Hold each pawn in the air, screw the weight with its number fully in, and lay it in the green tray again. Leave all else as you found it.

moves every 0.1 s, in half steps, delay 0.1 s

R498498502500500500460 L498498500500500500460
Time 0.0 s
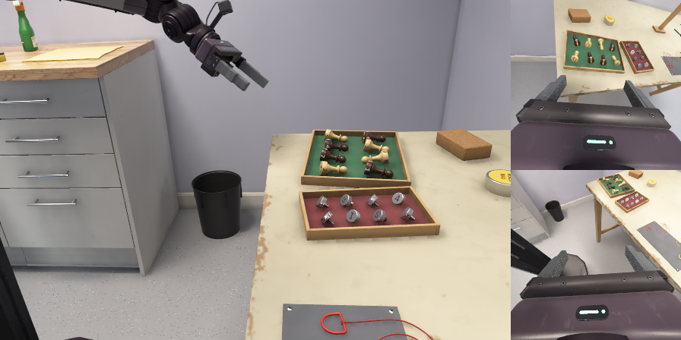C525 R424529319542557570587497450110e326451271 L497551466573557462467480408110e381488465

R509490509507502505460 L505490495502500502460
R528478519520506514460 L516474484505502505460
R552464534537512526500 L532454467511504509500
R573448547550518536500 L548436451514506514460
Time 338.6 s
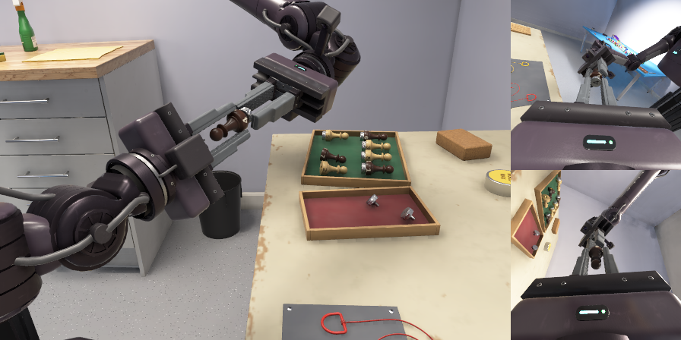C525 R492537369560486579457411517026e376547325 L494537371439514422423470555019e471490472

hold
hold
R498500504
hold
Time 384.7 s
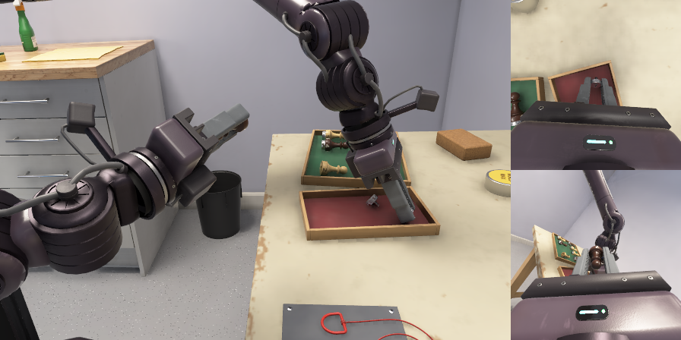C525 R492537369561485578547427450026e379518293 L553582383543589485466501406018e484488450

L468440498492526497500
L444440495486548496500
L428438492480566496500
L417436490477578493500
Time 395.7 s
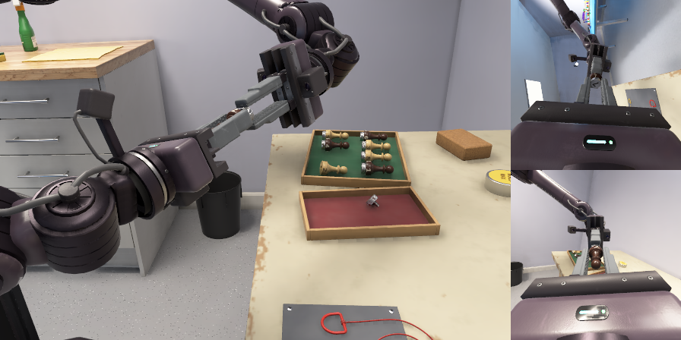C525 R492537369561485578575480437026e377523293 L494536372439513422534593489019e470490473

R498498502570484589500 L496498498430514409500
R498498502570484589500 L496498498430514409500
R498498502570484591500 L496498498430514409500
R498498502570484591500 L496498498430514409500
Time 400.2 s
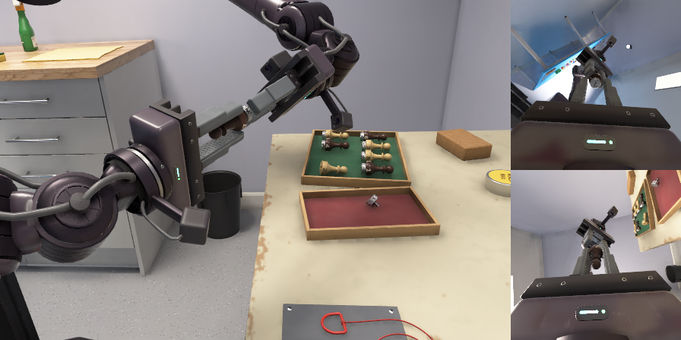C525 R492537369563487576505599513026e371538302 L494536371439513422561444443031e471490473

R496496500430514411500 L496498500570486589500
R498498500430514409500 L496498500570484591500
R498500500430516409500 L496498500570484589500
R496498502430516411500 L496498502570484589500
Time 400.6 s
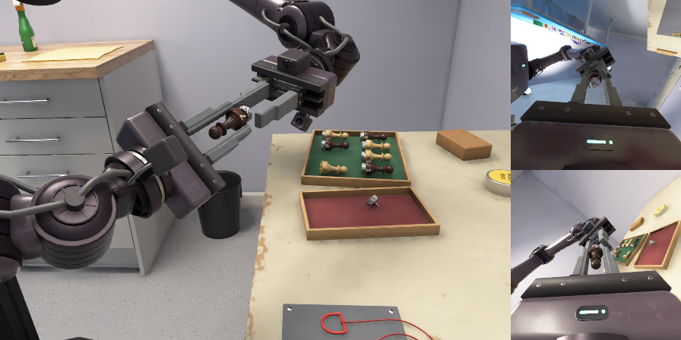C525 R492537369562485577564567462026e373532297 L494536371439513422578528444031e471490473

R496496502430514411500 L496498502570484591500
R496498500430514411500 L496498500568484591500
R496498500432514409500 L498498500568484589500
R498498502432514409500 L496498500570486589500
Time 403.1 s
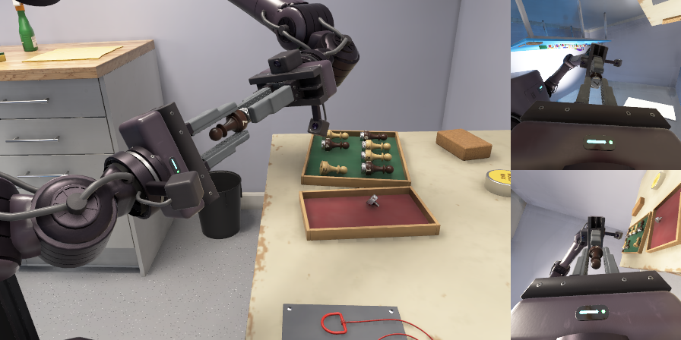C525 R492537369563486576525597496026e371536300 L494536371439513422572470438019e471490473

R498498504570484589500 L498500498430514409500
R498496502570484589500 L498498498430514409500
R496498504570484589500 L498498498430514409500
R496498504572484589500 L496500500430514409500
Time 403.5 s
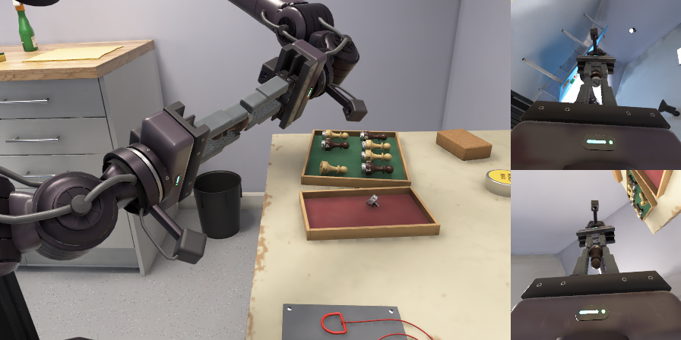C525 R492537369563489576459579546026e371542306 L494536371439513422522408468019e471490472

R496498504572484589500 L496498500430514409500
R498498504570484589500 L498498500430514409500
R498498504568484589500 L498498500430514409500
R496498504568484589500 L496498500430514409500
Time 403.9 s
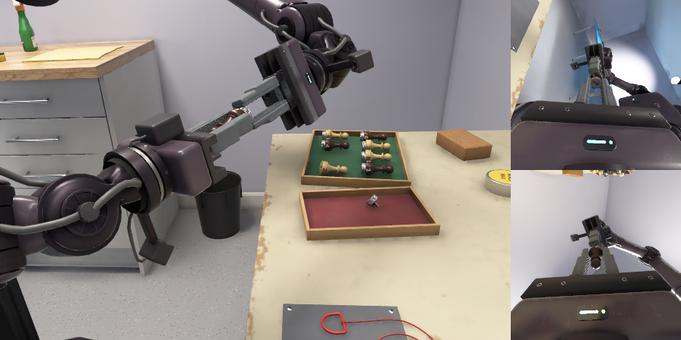C525 R492537369562490578422503562026e373545314 L494536371439513422455413521019e471490473

R496498502570486589500 L496498500430514409500
R498498502570486589500 L496498498430514409500
R498500502570486589500 L496498500430516409500
R498500502561488578500e514498520 L496498500441514421500
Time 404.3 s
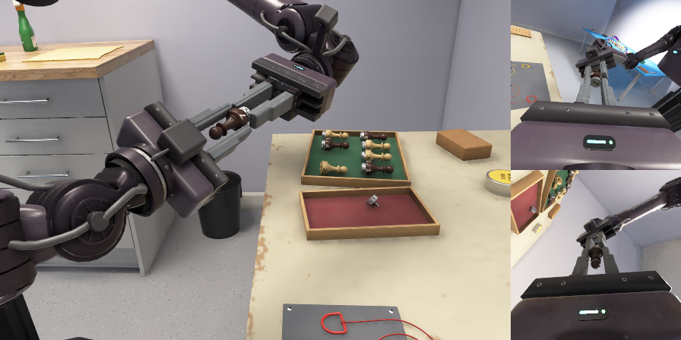C525 R492537369559489580442426533026e376547322 L494537371439513422421482559019e471490473

R498500502533492544500 L494498499467506456500
R496498500509498513500 L494496499489502487500
L494496499
hold
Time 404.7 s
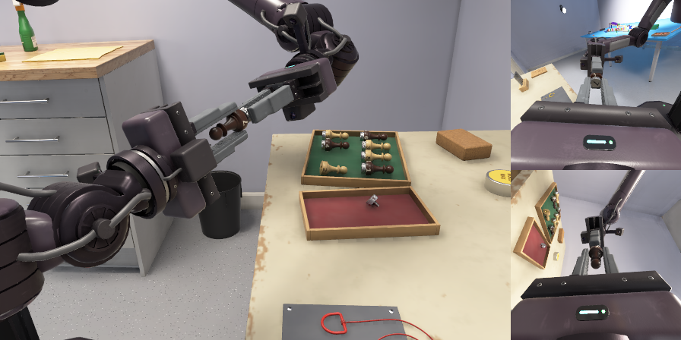C525 R492537369559488580472404506026e377547325 L494537371439514422427528562019e471490472

L496496500500500500512
hold
hold
R498500502
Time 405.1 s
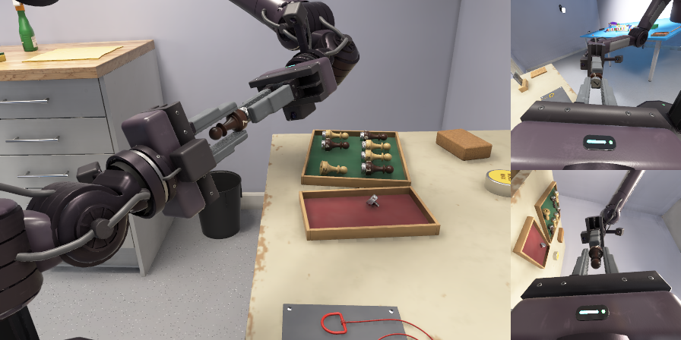C525 R492537369559488580472404506026e377547325 L494537371439514422427528562019e471490472

hold
R498498500500500500500
R498496500491502489500 L496498502509498511500
R496496500463506453500 L496498502535492546500
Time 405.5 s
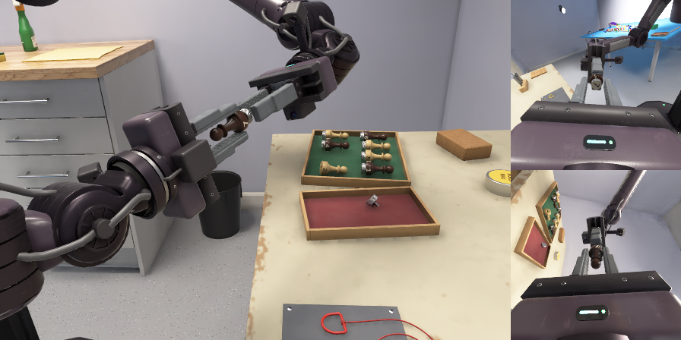C525 R492537369559488580473404506026e377547325 L494536371439514422427528562031e471490472

R496496500439512422500 L496498502559486577500
R496498498432514413500 L496498502568484587500
R496498500430514411500 L496498502570484589500
R498498500430514411500 L496498502570484591500
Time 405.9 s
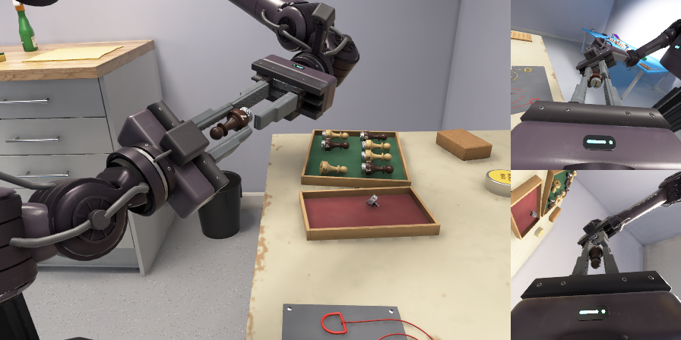C525 R492537369560490580434437542026e375546319 L494536371439513422423467555031e471490472

R498498500430516411500 L498498502570484591500
R498498500430516411500 L496498502570484589500
R496498500428516411500 L494498501570484589500
R496496500430516411500 L496498502570484589500
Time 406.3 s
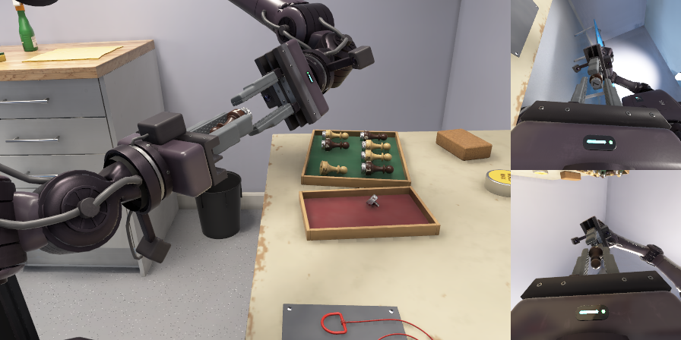C525 R492537369562491578425519563026e372544311 L494537371439513422466407511031e471490473

R496496500430516411500 L496498502570484591500
R498498500430516411500 L496496500570484591500
R496498500430514409500 L496498502570486589500
R496498500430514411500 L496498502568486589500
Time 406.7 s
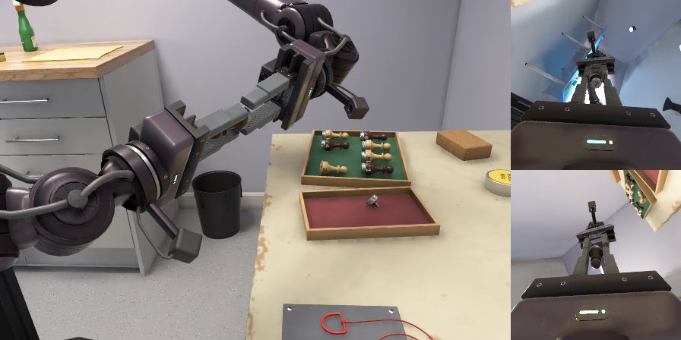C525 R492537369565489575470587538026e370541304 L494537371439513422534415459031e471489473

R498496500432516411500 L494498499570484589500
R496496500432516409500 L494496501570484589500
R496498502430516409500 L496496502570484591500
R496498502430516411500 L496498502570484591500
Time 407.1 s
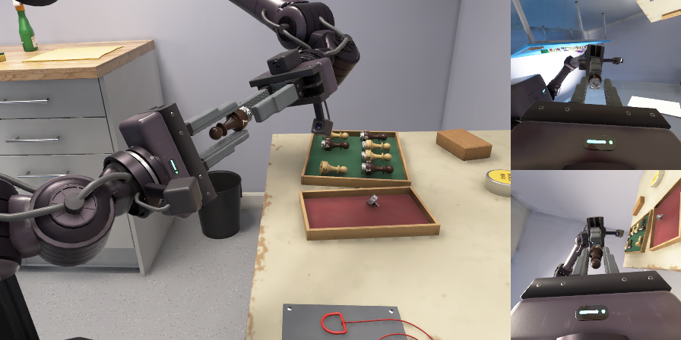C525 R492537369564484575538592487026e371535299 L494536371439513422577485438031e471489472

R496498500430514411500 L496498502570484589500
R496498500430514411500 L494498501570486589500
R496498502430514411500 L494498501568486591500
R498498502430516409500 L496496502568484591500
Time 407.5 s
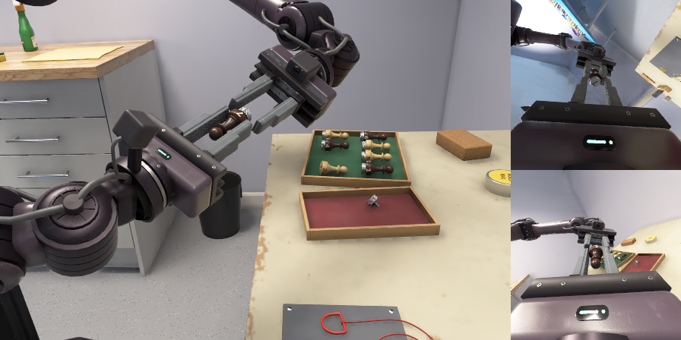C525 R492537369561482577578529445026e375528295 L494537371439514422564566461031e471490472

R498498502430516409500 L496498502570484589500
R496498502432514411500 L494498501570486589500
R496498500439512422500 L494498499561486580482
R496498500465508456500 L496498500535492544500
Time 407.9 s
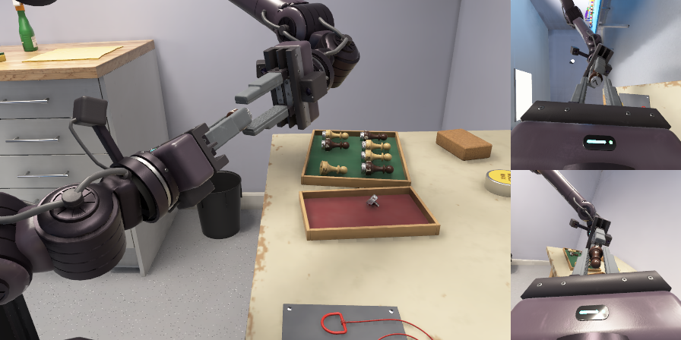C525 R492537369558483580562445443026e379520294 L494537371439513422505599513031e471490472

hold
L494496501
L494496501
hold
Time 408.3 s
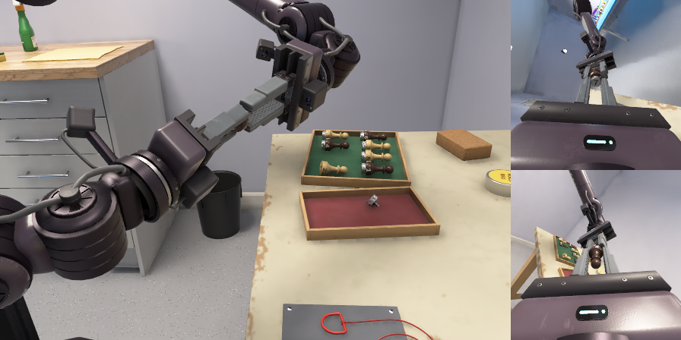C525 R492537369558484580547426451026e381517293 L494537371439513422485595528019e471490472

R498498500509498511500 L494496501491502489494
R498498500535492546500 L494496501463508453500
R498498500559488577500 L494498499441514423500
R498498500570486587500 L492498499432516411500
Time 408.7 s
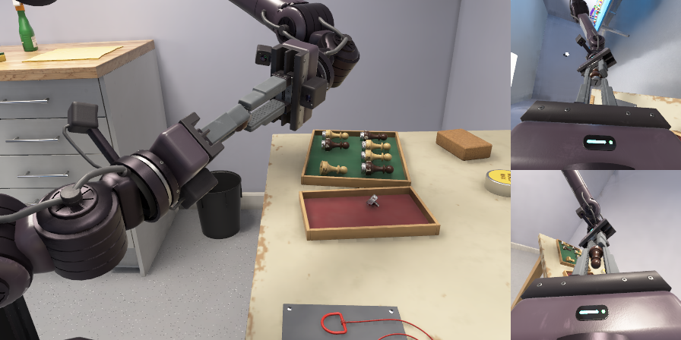C525 R492537369558484580559441445026e380519293 L494537371439513422501599516019e471489473

R498498500570486589500 L492498499430516411500
R498496502570484589500 L492498499430514411500
R498496502570484589500 L492498499430514409500
R498496502570486587500 L492498499430516409500
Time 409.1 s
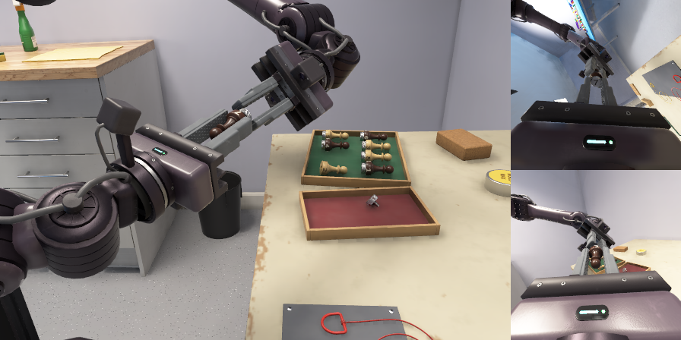C525 R492537369561483577579524443026e375528295 L494536371439513422561570464019e471490472

R498496502570486587500 L494498499430516409500
R498496504570484589500 L494498499430514409500
R498496504570484589500 L496500500430514409500
R496496504572486589500 L496500500432514409500
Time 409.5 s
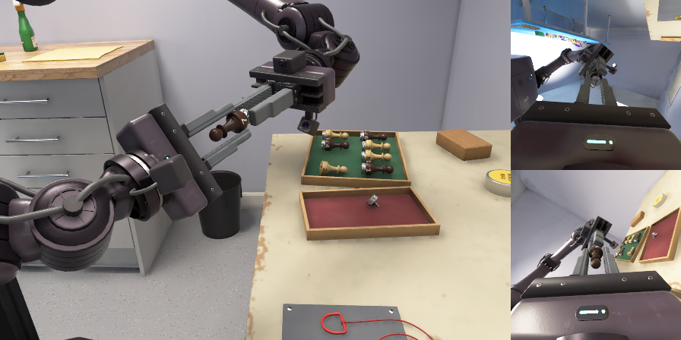C525 R492537369564485575542589482026e371535299 L494536370439513422577490437019e471490472

R495496505572486589500 L496500500432514409500
R495496505570484587500 L496498500430514409500
R495496505570484587500 L496498500430514409500
R495496505572484587500 L498498500430514409500
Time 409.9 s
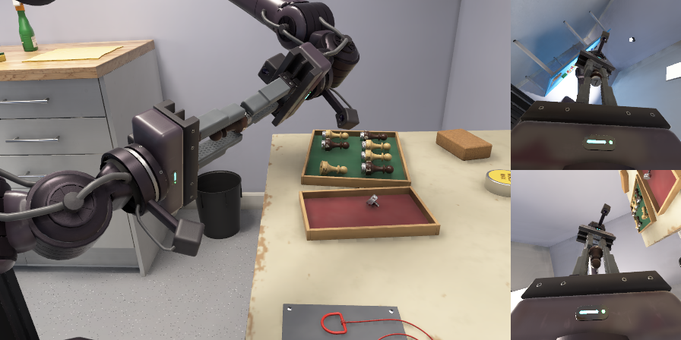C525 R492537368566489575475590535026e370541304 L493536370438513422537418457019e471490472

R495498505572482589500 L496500500430514409500
R495498505570482589500 L496500500430514409500
R495498505570484589500 L496498500430514409500
R495498505570484589500 L496498500430514409500
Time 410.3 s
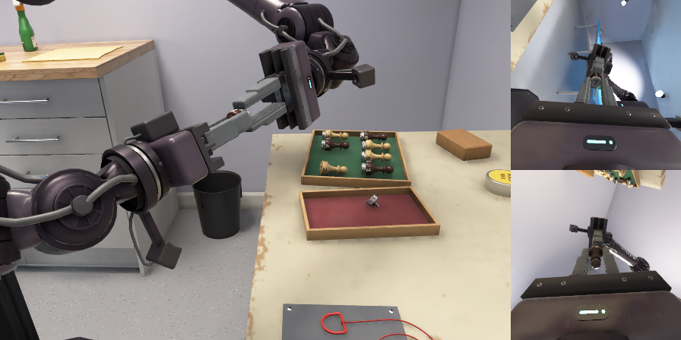C525 R492537368563492577427525563026e371544311 L493537370439513422470405508019e471490472

R495498505570484589500 L496496500430514409500
R497498506570484589500 L496496500430514409500
R497500506570484589500 L496496500430514409500
R498500504570484589500 L496496500430514409500
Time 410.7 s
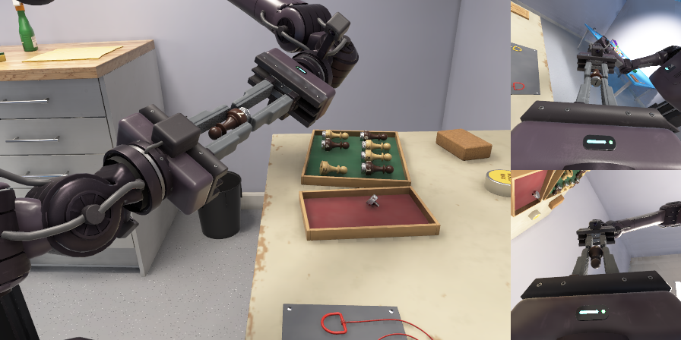C525 R492537369560491580432442544026e375546319 L494537370439513422424461553019e471490472

R498500504559486579500 L496496500439514420500
R498500504533494546500 L496496500465508456500
hold
R498500502 L494496499498500498500
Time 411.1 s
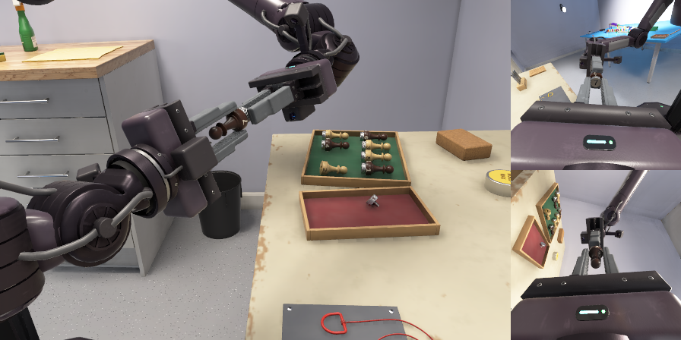C525 R492537369558489581472404506026e378546324 L494537370439513422427527562019e471490472

hold
hold
L494496499500500500512
hold
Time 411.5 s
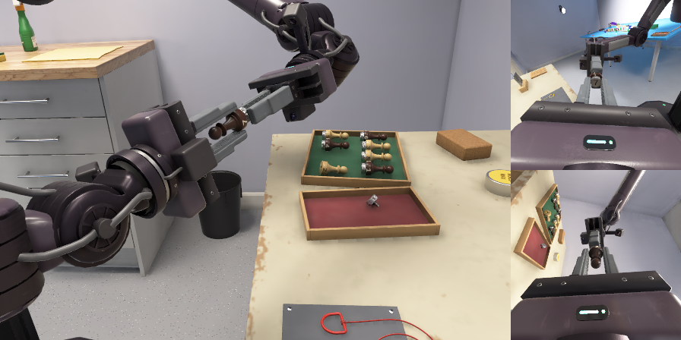C525 R492537369558488581472404506026e378546324 L494537370439514422427528562019e471490472

hold
hold
hold
hold
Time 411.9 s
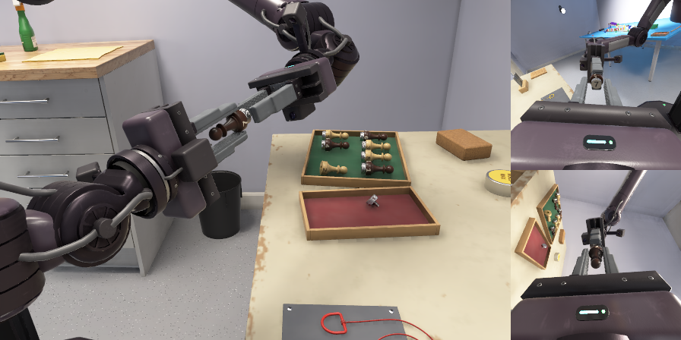C525 R492537369558489581473404506026e378546324 L494537370439514422427528562031e471490472

R498498502491502487500 L496498504509496513500
R498498500465506454500 L496498504535492546500
R496498500440512425500 L496498504560488575500
R496498498430514413500 L496496502568484587500
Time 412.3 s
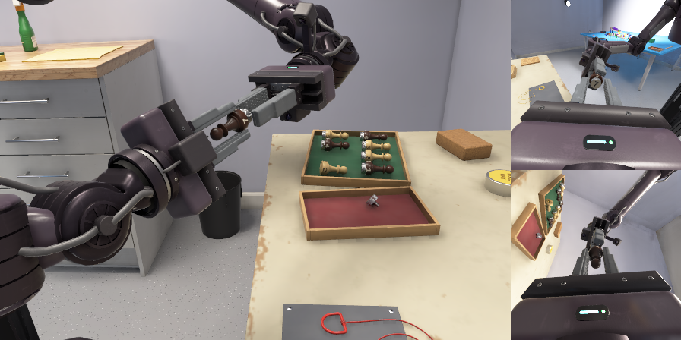C525 R492537369558490581452416524026e377546323 L494537370439513422421499562031e471490472

R496498500428514411500 L494496501570484589500
R498496500430514411500 L496498502570484591500
R498496500430516411500 L496498502570484591500
R498498500430516411500 L496498504570484591500
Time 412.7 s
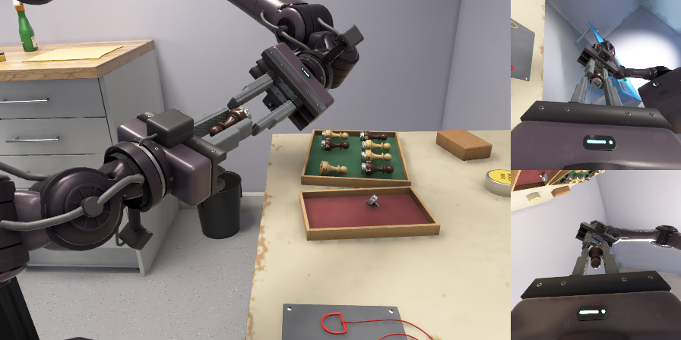C525 R492537369561493579421487560026e374545315 L494537370439513422444423531031e471490472

R496498500430514411500 L496496502570484589500
R496498500430516411500 L494498501570486589500
R496498500430516409500 L494498501570486589500
R498496500430516409500 L494496501570484589500
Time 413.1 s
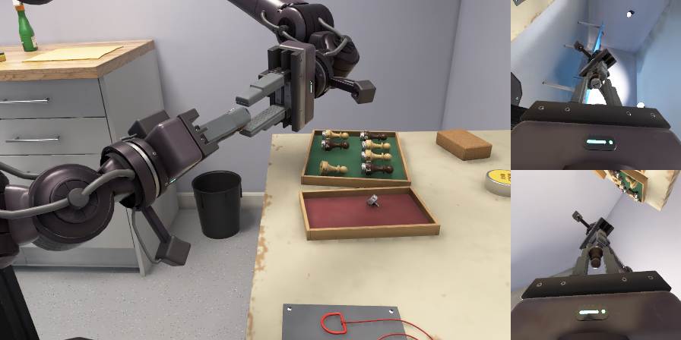C525 R492537369565491575448567553026e370543308 L494537370439513422508403477031e471490472

R498496500430516411500 L494496501570484591500
R496496500430516411500 L496498504570484591500
R496498500430514411500 L496498502570484589500
R496498500430514411500 L494496501570484589500
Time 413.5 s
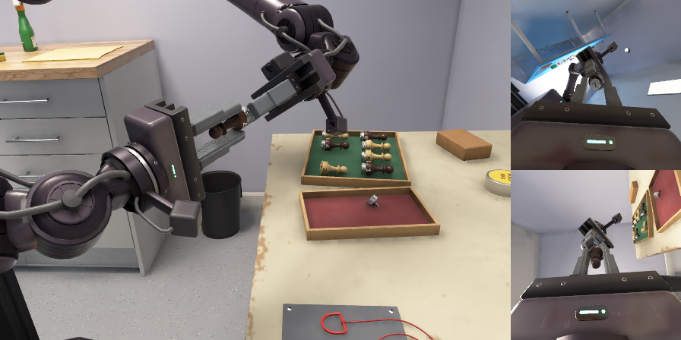C525 R492537369566486574513599507026e369540302 L494537370439513422566454441031e471490472

R496498500430514409500 L494496501570486589500
R496498502432514409500 L494498503570486589500
R496498502432516409500 L494496503570484591500
R496496502430516411500 L494496501570484591500
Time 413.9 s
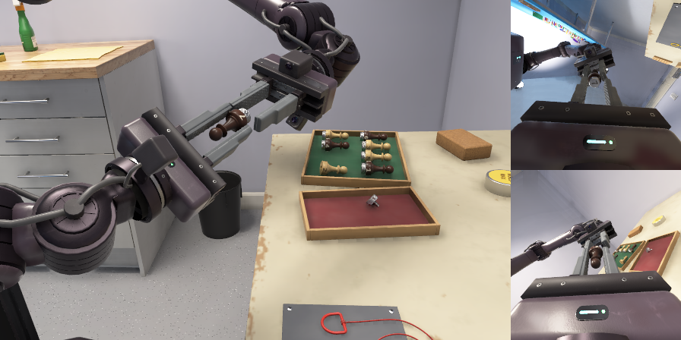C525 R492537369563481575569558457026e372533298 L494537370439514422576538447031e471490472

R496496502430516411500 L494496501570484589500
R496498500430514411500 L496496502568484589500
R496498502430514411500 L494498503570484591500
R498498502430514409500 L494498503570484591500
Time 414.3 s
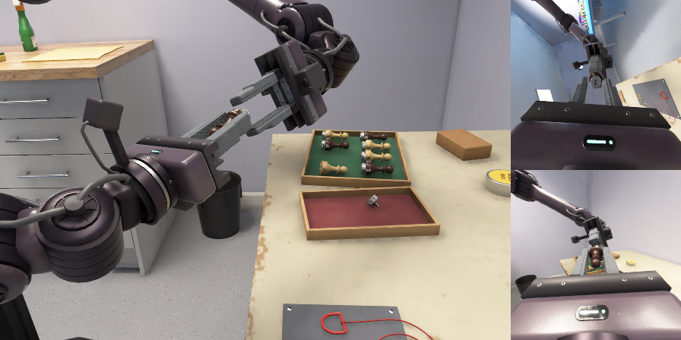C525 R492537369559481579575475438026e377525295 L494537370439513422531595492031e471489472

R498498500439512420500 L494496501561486578482
R496498500467508456500 L496498502535494544500
hold
hold
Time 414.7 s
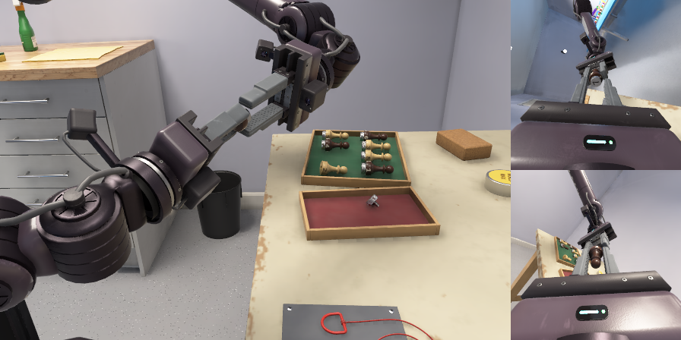C525 R492537369556483581547427451026e381518294 L494537370439513422485595528027e471490472

R498498500500500500500
L492496503
R498498500509498511500 L492496503491500489500
R498498500535492546500 L492496501463508453500
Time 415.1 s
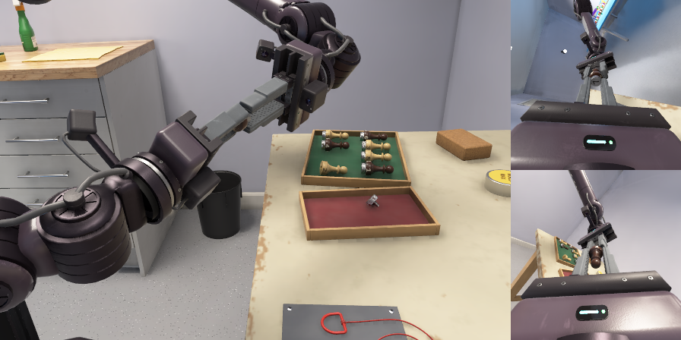C525 R492537369556483581548427451026e381519294 L494537370439513422487595527018e471490472

R498498500559488577500 L490496501441514423500
R498498500568486589500 L490496501432516411500
R498496500570486589500 L490498501430516409500
R498496500570486589500 L492498499430516409500
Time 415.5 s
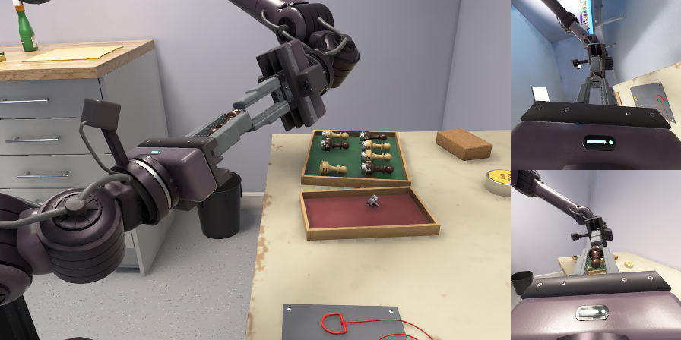C525 R492537369559481578578491439026e377525295 L494537370439513422542589483018e471490472

R498496500572486589500 L492498499430514411500
R498494502572486589500 L492500501430514411500
R498494504570484587500 L492500501430514409500
R498494504570484587500 L494500501432514409500
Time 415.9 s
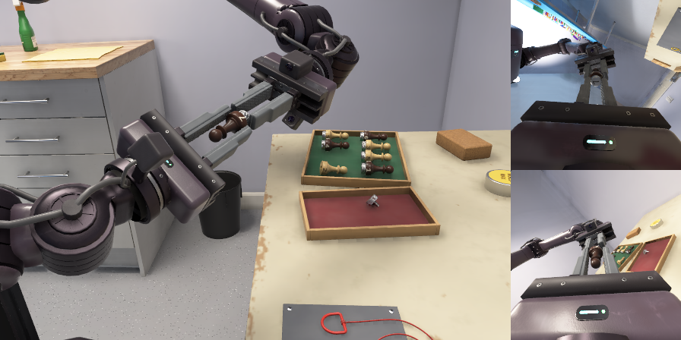C525 R492537369564483575561571464026e372533297 L493536370439512422578523442018e471490472

R498494504572486587500 L496500500432514408500
R496494504570486587500 L496500500430514409500
R495494505570484587500 L496500500430512409500
R495494507572482587500 L496500500430512409500
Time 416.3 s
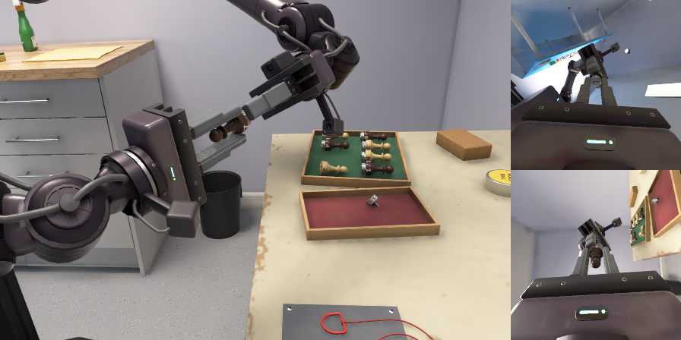C525 R492537368567488573500599516026e369539302 L493536370438512422558441444018e471490472

R495494507572482587500 L496500500430512407500
R495496507572484587500 L498500500430512409500
R493496509572484589500 L498500500430514409500
R493496509572482589500 L498498500430514409500
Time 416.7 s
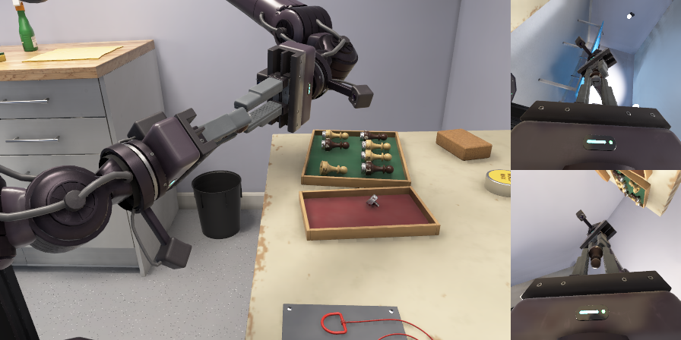C525 R493537368566492575440555558026e370543308 L493537370438512422496401487018e471490472

R495498509570482587500 L498498500430512409500
R493498509570482589500 L496498500430512407500
R493498507570482589500 L496496500430514407500
R495500507570484589500 L496494500430514409500
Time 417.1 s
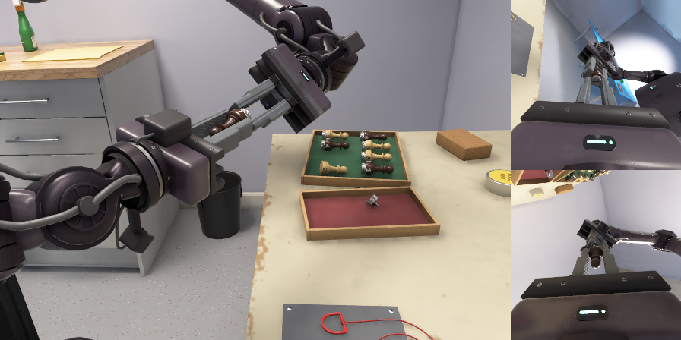C525 R492537368561494579423471557026e373545315 L493537370439513422436433539018e471490472

R495500505570484589500 L496496500430514409500
R495502505570484591500 L496496500430514409500
R498502504561486580500 L496496500439512420500
R498502504533492544500 L494494499465508456500
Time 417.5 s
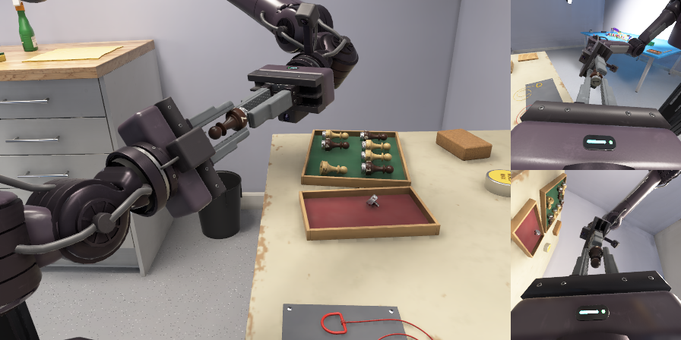C525 R492537369556490582461409515026e378545322 L493537370439513422423512562018e471490472

R498502504508498515500 L494494501
L492494501498500498500
hold
hold
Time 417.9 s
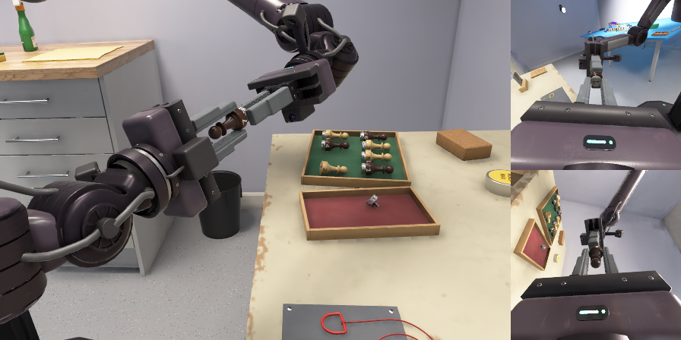C525 R492536369556489582473404506026e379545324 L493537370439514422427528562018e471490472

hold
L494496499500500502512
hold
hold
L494494501498500500500
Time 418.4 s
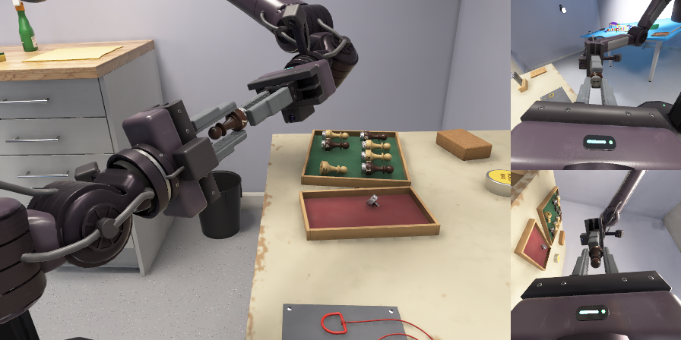C525 R492537369556489582473404506026e379545324 L493537370439514422427528562018e471490472

hold
R498498502500500498500
R498498500491502487500 L496496502509498511500
R498498500463508453500 L496496504537492547500
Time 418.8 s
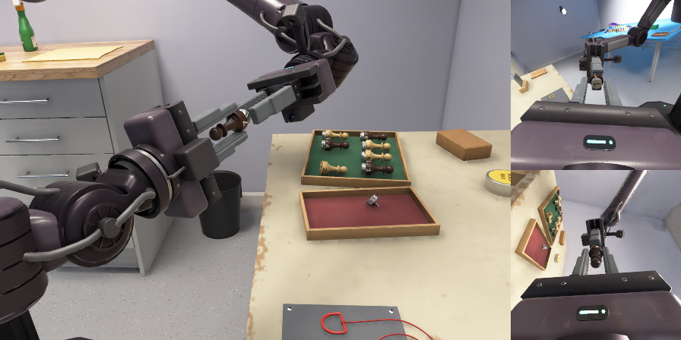C525 R492537369556489582473404506026e379545324 L493537370439513422427528562030e471490472

R496498500440512425500 L495496505559486577500
R496498500432514413500 L494498503568484587500
R496498500430516411500 L494498503570486589500
R498498500428516409500 L496496502570484591500
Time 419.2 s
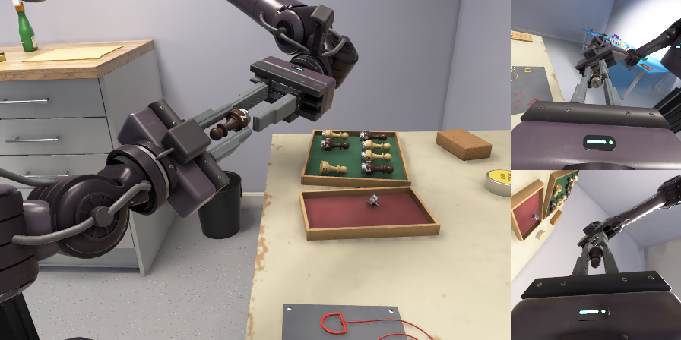C525 R492537369558493581434437542026e376545319 L494537370439513422423467554030e471489472

R498498500428514411500 L496496502570484591500
R498496500430514411500 L494498503570486589500
R498498498430516411500 L494496503570484589500
R496498498430516411500 L494496501570484589500
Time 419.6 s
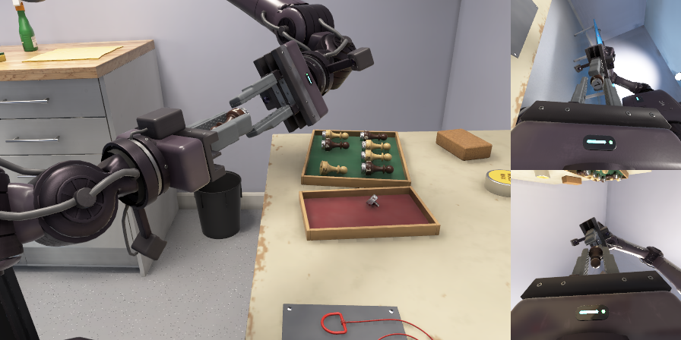C525 R492537369563494577425520563026e372544312 L494537370439513422466407511030e471490472

R496496500430516409500 L492496503570484591500
R498496500432516411500 L494496503570484589500
R496496502430516411500 L494498503570486589500
R496498500430516409500 L496496502570484591500
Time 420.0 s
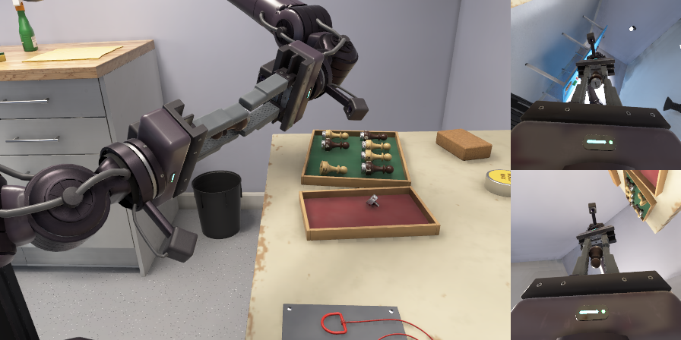C525 R492537369567490573471587539026e369543306 L493537370439513422533415459030e471489472

R496498500430514409500 L494496501570484589500
R496498500430514411500 L494496503570484589500
R496498500430516411500 L494496503570484591500
R496498502432516411500 L494496503568484589500
